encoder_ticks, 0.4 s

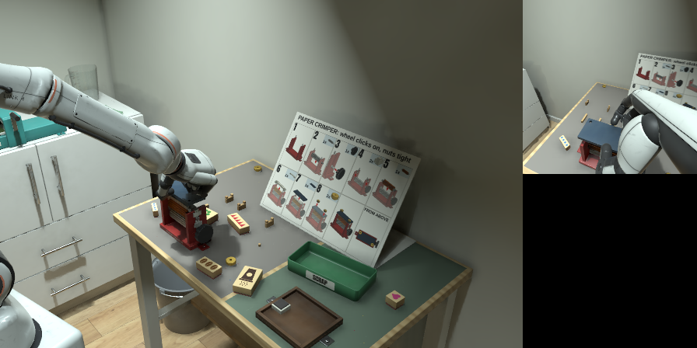R joints 14 3 127 63 28 -58, 613 6 138, 13 46 -88, 97 -24 2, 28, tips 23 33 156, 23 100 157, 9 64 89, -15 61 79, -31 59 72. Torso joints 445. Base. Camera -265 -853 831, 73 50 -47, 56 -83 0
2211,2078,3493,2765,2365,1392,28,23,33,156,23,100,157,9,64,89,-15,61,79,-31,59,72,445,0,0,2048

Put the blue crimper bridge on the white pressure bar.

2213,2086,3513,2878,2358,1286,13,24,43,152,24,90,154,9,64,89,-15,62,79,-30,59,73,445,0,0,2048
